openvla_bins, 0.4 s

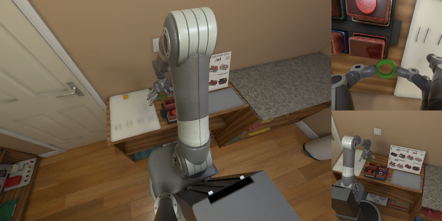R -28 -99 866, 0 54 84, -93 31 -20, 40, tips 0 -34 158, 30 100 174, 0 29 160, -30 100 174. Base. Camera 789, 0 -55 -84

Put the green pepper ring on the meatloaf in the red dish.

172 139 138 127 137 141 43 128 128 128 128 128 128 128 128 128 128 128 128 128 128 128
